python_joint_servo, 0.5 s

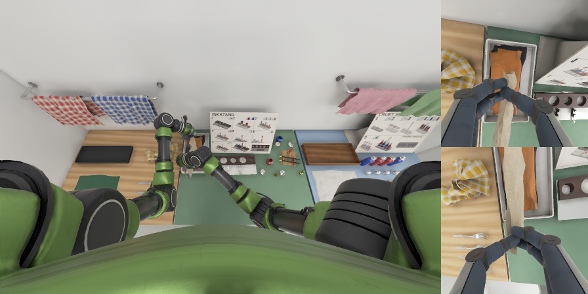R joints -49 3 101 27 -61 133, 381 189 183, 16 16 -97, 0 -99 -16, 0, tips 0 0 139, 12 3 144, -12 8 145. L joints 6 9 94 47 -94 88, 566 177 185, 21 -10 -97, 0 -99 10, 0, tips 0 -13 137, 12 -20 145, -12 -19 145. Torso joints 773. Base. Head 0 63. Camera 97 1 959, 46 0 -89, 0 -100 0
right.servo_j([-0.858, 0.060, 1.757, 0.470, -1.070, 2.315])
right.gripper.move(0.000)
right.move_thumb(0.000, 0.000, 0.139)
right.move_index(0.012, 0.003, 0.144)
right.move_middle(-0.012, 0.008, 0.145)
left.servo_j([0.110, 0.161, 1.648, 0.822, -1.645, 1.530])
left.gripper.move(0.000)
left.move_thumb(0.000, -0.013, 0.137)
left.move_index(0.012, -0.020, 0.145)
left.move_middle(-0.012, -0.019, 0.145)
torso.move(0.773)
base.move(0.000, 0.000, 0.000)
head.move(0.002, 1.093)

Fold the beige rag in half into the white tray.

right.servo_j([-0.864, 0.237, 1.491, 0.501, -0.928, 2.242])
right.move_thumb(0.000, 0.015, 0.130)
right.move_index(0.012, -0.012, 0.136)
right.move_middle(-0.012, -0.009, 0.137)
left.servo_j([0.236, 0.299, 1.428, 0.870, -1.642, 1.359])
left.move_thumb(0.000, -0.023, 0.130)
left.move_index(0.012, -0.005, 0.139)
left.move_middle(-0.012, -0.005, 0.140)
